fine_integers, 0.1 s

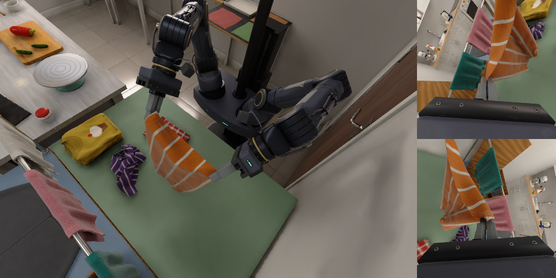R 609 56 1306, 72 25 -65, 69 -19 70, 3. L 604 288 1267, 70 -37 -62, -71 -23 -66, 2. Base. Camera 773 366 1747, -43 -29 -86, -65 75 7
60863,5617,130565,18995,17433,10948,280,60386,28754,126719,-19384,17919,-12435,181,0,0,0

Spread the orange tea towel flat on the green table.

61335,5823,129543,18258,18221,10400,565,61093,29823,127435,-18420,18645,-11348,0,-7,-14,-1
